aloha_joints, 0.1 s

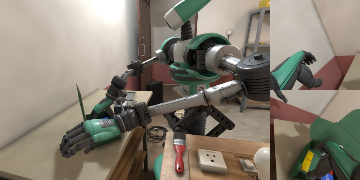R joints 78 -1 -84 75 37 -71 62, 531 168 82, 0 0 -100, 95 31 0, 84, tips 15 -2 124, 21 97 125, 4 96 126, -13 97 122, -28 97 106. L joints 92 86 -109 114 -18 -48 127, 576 431 167, 70 7 -71, -62 -44 -65, 62, tips 15 -8 124, 21 -85 125, 3 -85 125, -12 -86 121, -28 -88 109. Torso joints 240. Base. Camera 425 812 456, -9 -95 -31, -99 11 -6
[1.604, 1.502, -1.907, 1.985, -0.305, -0.842, 2.214, 0.65, 0.015, -0.008, 0.124, 0.021, -0.085, 0.125, 0.003, -0.085, 0.125, -0.012, -0.086, 0.121, -0.028, -0.088, 0.109, 1.360, -0.012, -1.471, 1.314, 0.651, -1.243, 1.079, 0.87, 0.015, -0.002, 0.124, 0.021, 0.097, 0.125, 0.004, 0.096, 0.126, -0.013, 0.097, 0.122, -0.028, 0.097, 0.106, 0.240, 0.000, 0.000, 0.000]

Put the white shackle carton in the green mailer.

[1.604, 1.499, -1.907, 1.985, -0.303, -0.843, 2.212, 0.65, 0.015, -0.008, 0.124, 0.021, -0.085, 0.125, 0.004, -0.085, 0.125, -0.012, -0.086, 0.121, -0.028, -0.088, 0.109, 1.402, 0.103, -1.425, 1.444, 0.710, -1.295, 1.045, 0.91, 0.015, -0.005, 0.124, 0.021, 0.099, 0.125, 0.004, 0.100, 0.126, -0.013, 0.100, 0.122, -0.028, 0.099, 0.105, 0.241, 0.000, 0.000, 0.000]
